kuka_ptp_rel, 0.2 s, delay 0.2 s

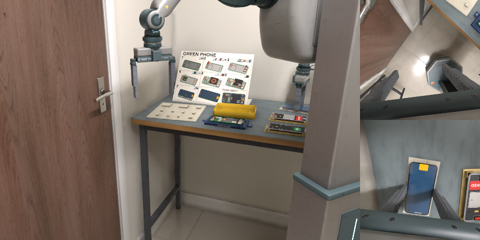R joints 58 58 -88 77 -102 62 -11, 573 -514 24, 0 0 -100, -54 84 0, 75. L joints 114 -23 142 126 -84 -44 -95, 464 318 218, 0 0 -100, 0 -100 0, 128. Torso joints 910. Base. Camera -648 723 534, 86 -39 -34, -42 -91 0

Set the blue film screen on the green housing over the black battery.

R: PTP_REL {A1 0.43, A2 0.32, A3 0.05, A4 0.92, A5 -0.13, A6 0.58, A7 0.57}
R: GRIP(72.3)
